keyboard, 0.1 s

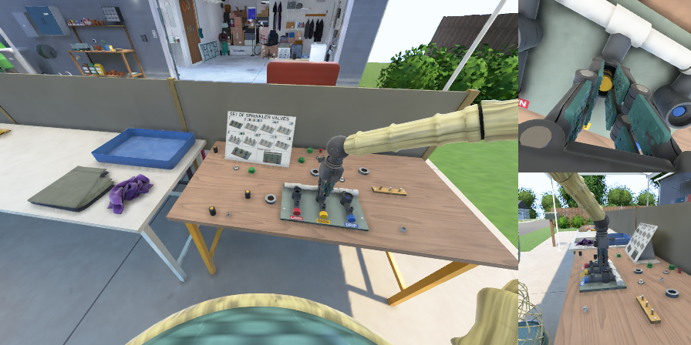R 297 582 547, 0 100 0, 100 0 1, 14. Base. Head 0 41. Camera 666, 0 65 76, 100 0 0

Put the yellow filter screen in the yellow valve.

> z10
